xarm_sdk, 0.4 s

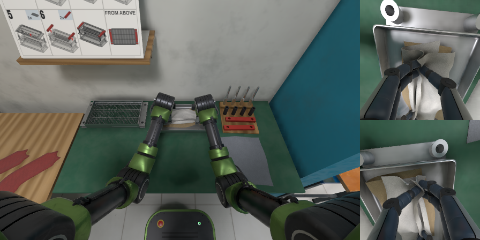R 623 -106 829, -1 0 -100, -100 1 1, 0, tips 0 -6 146, 12 6 148, -12 6 147. L 633 64 828, 0 0 -100, 100 -1 0, 0, tips 0 6 147, 12 -7 148, -12 -6 149. Base. Head 0 55. Camera 106 0 1573, 57 0 -82, 0 -100 0
right.set_servo_cartesian([622.5, -105.7, 828.8, 179.7, -0.1, -90.6])
right.set_gripper_position(0)
right.move_thumb(0.0, -5.8, 146.1)
right.move_index(11.5, 5.6, 147.5)
right.move_middle(-11.5, 5.5, 147.2)
left.set_servo_cartesian([633.5, 63.8, 827.8, 180.0, 0.0, 89.4])
left.set_gripper_position(0)
left.move_thumb(0.0, 6.3, 147.4)
left.move_index(11.5, -6.9, 148.5)
left.move_middle(-11.5, -6.1, 148.7)
base.move(0.0, 0.0, 0.0)
head.move(-0.1, 54.9)

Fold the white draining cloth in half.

right.set_servo_cartesian([625.2, -105.8, 836.0, 181.1, -0.1, -90.6])
right.set_gripper_position(4)
right.move_thumb(0.0, 20.2, 130.6)
right.move_index(11.5, -15.6, 135.9)
right.move_middle(-11.5, -15.6, 136.4)
left.set_servo_cartesian([635.3, 63.7, 834.9, 178.5, 0.0, 89.4])
left.move_thumb(0.0, -21.6, 130.3)
left.move_index(11.5, 13.4, 136.7)
left.move_middle(-11.5, 16.4, 136.3)
base.move(0.0, 0.2, 0.0)
